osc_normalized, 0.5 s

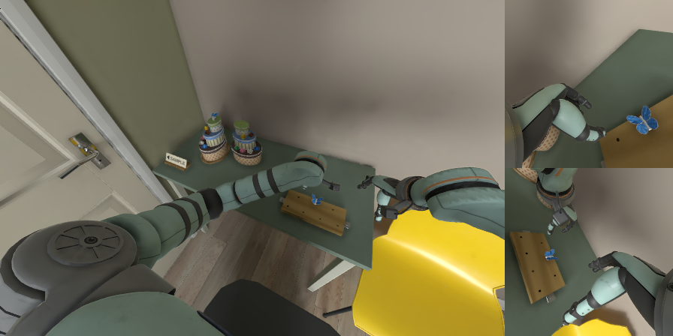R 472 -115 174, 1 0 -100, 90 43 1, 81, tips 13 -11 103, 18 88 105, 3 89 106. L 534 60 96, 4 0 -100, -98 -18 -4, 27, tips 13 -12 105, 13 -66 105, 6 -37 62. Base. Head 27 42. Camera 127 37 581, 59 34 -74, 45 -89 -5

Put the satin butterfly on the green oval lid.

[0.000, -0.002, 0.000, 0.000, 0.000, 0.000, -1.00, 0.000, 0.000, 0.000, 0.000, 0.000, 0.000, 0.000, 0.000, 0.000, -0.129, -0.329, -0.167, 0.013, 0.018, -0.259, 0.35, 0.000, 0.000, 0.000, 0.000, 0.000, 0.000, 0.000, 0.000, 0.000, 0.000, 0.000, 0.000, 0.000, 0.000]
